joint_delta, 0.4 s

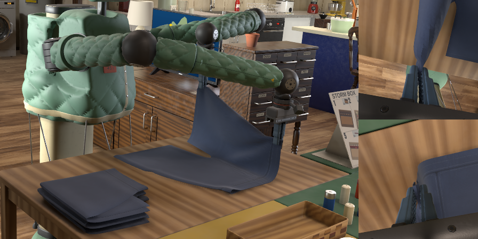R joints 104 19 -111 73 107 -79 63, 940 -38 140, 0 0 -100, -24 -97 0, 9. L joints 112 44 -97 133 -74 86 -107, 529 101 242, 0 1 -100, -24 -97 -1, 5. Torso joints 573. Base. Camera 1677 -1735 694, -54 80 -27, 81 58 7

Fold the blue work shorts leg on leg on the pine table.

R513526500522502492495498 L517443522484534498541501 T499 B500500500
